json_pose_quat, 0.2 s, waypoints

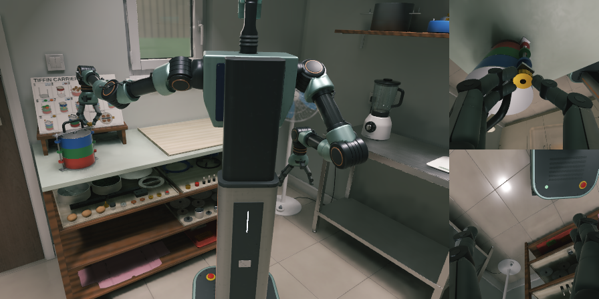R 162 -267 794, 0 0 -100, 0 100 0, 126, tips 0 -75 146, 12 74 147, -12 74 147. L 409 715 998, -16 2 -99, -7 -100 0, 19, tips 0 19 145, 12 -17 146, -12 -18 146. Base. Camera -1075 155 1465, 92 -7 -38, -6 -100 3
{"right": {"position": [0.162, -0.267, 0.794], "rotation": [0.001, 0.000, -1.000, 0.000], "gripper": 0.126, "thumb": [0.000, -0.075, 0.146], "index": [0.012, 0.074, 0.147], "middle": [-0.012, 0.074, 0.147]}, "left": {"position": [0.409, 0.715, 0.998], "rotation": [0.005, -0.996, 0.034, 0.079], "gripper": 0.019, "thumb": [0.000, 0.019, 0.145], "index": [0.012, -0.017, 0.146], "middle": [-0.012, -0.018, 0.146]}, "base": [0.000, 0.000, 0.000]}

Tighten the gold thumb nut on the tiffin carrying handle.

{"left": {"position": [0.409, 0.715, 0.999], "rotation": [0.006, -0.996, 0.051, 0.079], "gripper": 0.002, "thumb": [0.000, -0.004, 0.134], "index": [0.012, -0.001, 0.139], "middle": [-0.012, -0.001, 0.139]}}
